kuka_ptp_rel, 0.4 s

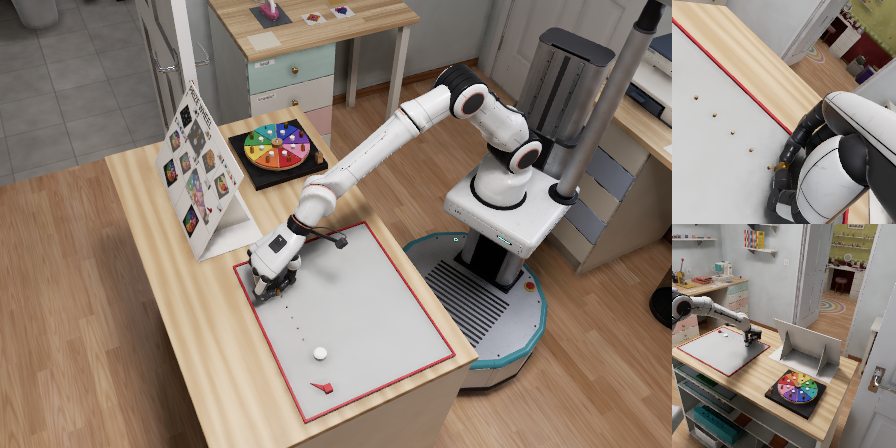R joints 22 38 86 23 20 -42, 778 -236 9, 7 -1 -100, 98 -17 7, 0, tips 24 50 154, 26 79 157, 9 62 91, -14 59 81, -31 59 73. Torso joints 464. Base. Camera 1360 394 1267, -52 -40 -75, -65 75 5

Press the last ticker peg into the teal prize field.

PTP_REL {A1 0.04, A2 -1.49, A3 -0.39, A4 -3.01, A5 1.95, A6 2.12}
SET_middle({middle_x 0.0, middle_y 1.2, middle_z -0.6})
SET_ring({ring_x -0.2, ring_y 1.6, ring_z -0.4})
